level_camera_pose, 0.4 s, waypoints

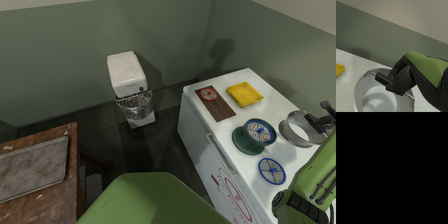R 626 460 261, 10 94 32, 94 -20 28, 11, tips 15 32 125, 21 59 126, 4 57 125, -13 53 122. Base. Camera 735, 0 83 56, 100 0 0
R656615315510594532594480528011t500500500i500500500m500500500r500500500 B500500500

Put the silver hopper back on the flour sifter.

R629611321503594533586481547000t500522492i500488495m500496498r500497499
